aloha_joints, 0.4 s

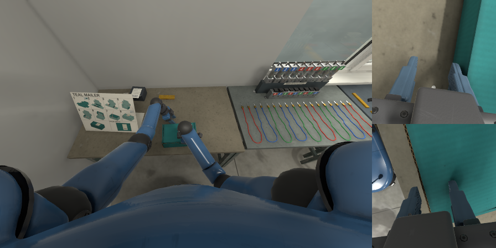R joints -30 6 102 -5 -99 -60, 452 -21 94, 17 0 -98, 98 -1 17, 45. L joints -7 37 44 25 -80 -88, 634 52 60, 0 -42 -91, -100 1 0, 50. Torso joints 727. Base. Camera 99 -5 858, 53 -4 -85, -7 -100 0
[-0.125, 0.652, 0.775, 0.441, -1.388, -1.528, 0.53, -0.530, 0.097, 1.781, -0.090, -1.728, -1.053, 0.48, 0.727, 0.000, 0.000, 0.000]

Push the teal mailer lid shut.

[-0.124, 0.657, 0.760, 0.442, -1.381, -1.532, 0.53, -0.496, 0.153, 1.674, -0.025, -1.777, -1.072, 0.47, 0.726, 0.000, 0.000, 0.000]
